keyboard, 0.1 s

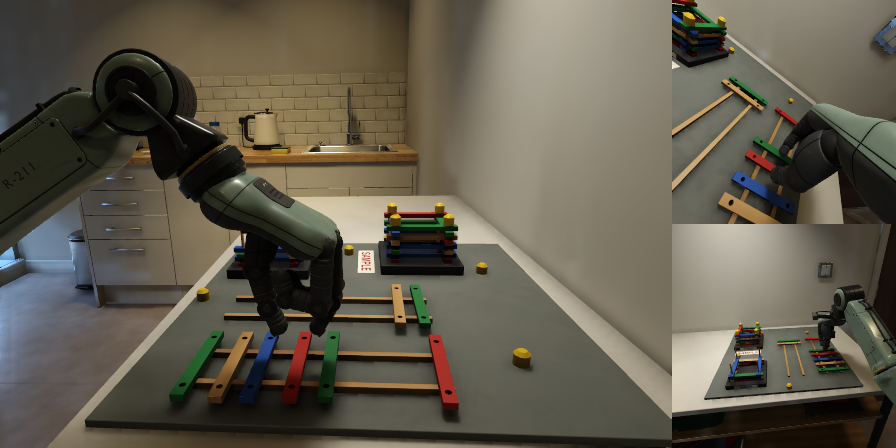R -44 215 402, 0 100 1, 100 0 -8, 10, tips 20 35 149, 21 77 150, 8 52 89, -13 48 80. Base. Camera 284, 0 26 96, 100 2 0

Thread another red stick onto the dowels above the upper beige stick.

> f1 x1
